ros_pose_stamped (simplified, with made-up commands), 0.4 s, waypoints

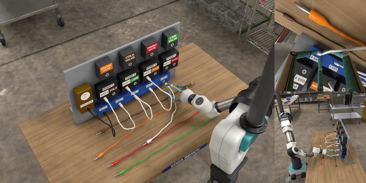R 596 -394 64, 92 -21 -34, 22 97 0, 25, tips 0 -19 199, 17 10 200, -17 9 199. Base. Camera -214 737 1492, 47 -50 -73, -73 -68 -1
pose: {position: {x: 0.5961, y: -0.3943, z: 0.0643}, orientation: {x: 0.092, y: 0.815, z: -0.064, w: 0.569}}
gripper: {position: 0.0254}
thumb: {thumb_x: 0.0000, thumb_y: -0.0188, thumb_z: 0.1992}
index: {index_x: 0.0167, index_y: 0.0099, index_z: 0.1995}
middle: {middle_x: -0.0166, middle_y: 0.0093, middle_z: 0.1993}
base: {forward: 0.0000, left: 0.0000, turn_left: 0.000}

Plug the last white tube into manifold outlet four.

pose: {position: {x: 0.5975, y: -0.3920, z: 0.0642}, orientation: {x: 0.093, y: 0.814, z: -0.064, w: 0.569}}
gripper: {position: 0.0109}
thumb: {thumb_x: 0.0000, thumb_y: -0.0118, thumb_z: 0.1992}
index: {index_x: 0.0095, index_y: 0.0051, index_z: 0.1995}
middle: {middle_x: -0.0098, middle_y: 0.0058, middle_z: 0.1993}
base: {forward: -0.0001, left: 0.0000, turn_left: 0.000}
